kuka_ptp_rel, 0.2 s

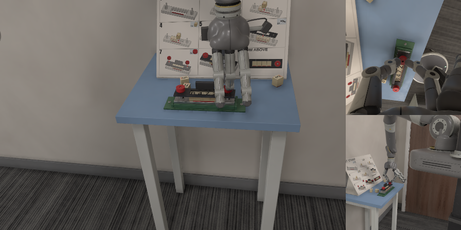R joints 9 66 -29 89 36 43 86, 569 -293 80, 0 -1 -100, -93 -36 0, 9, tips 0 -19 175, 30 126 155, 0 14 176, -30 126 155. Torso joints 922. Base. Camera -114 -489 477, 72 40 -57, 42 -90 -11

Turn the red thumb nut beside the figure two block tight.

PTP_REL {A1 -3.70, A2 2.37, A3 -5.64, A4 -0.21, A5 5.99, A6 4.02, A7 19.68}
GRIP(6.3)
